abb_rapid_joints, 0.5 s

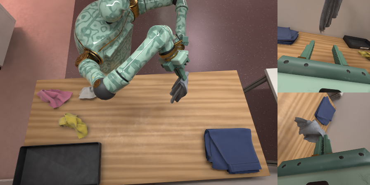R joints 134 27 -81 87 -143 123 -69, 572 -145 507, 67 -8 -74, 73 -10 68, 3. L joints 107 46 -104 115 -130 0 -137, 528 6 298, 37 -91 -18, -92 -38 2, 54. Torso joints 281. Base. Camera 559 -502 1108, -18 31 -93, 87 49 0
T_ROB_R: MoveAbsJ [133.9,27.1,-80.6,86.8,-142.9,123.2,-68.8], vmax, fine, tool0;
T_ROB_R: g_MoveTo 3.4;
T_ROB_L: MoveAbsJ [107.5,46.1,-104.2,114.7,-130.3,0.1,-137.3], vmax, fine, tool0;
T_ROB_L: g_MoveTo 53.6;
Set_torso [281.3];
Set_base [0.0,0.0,0.0];

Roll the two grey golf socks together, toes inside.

T_ROB_R: MoveAbsJ [136.2,23.3,-80.8,86.4,-142.3,125.4,-66.6], vmax, fine, tool0;
T_ROB_R: g_MoveTo 0.0;
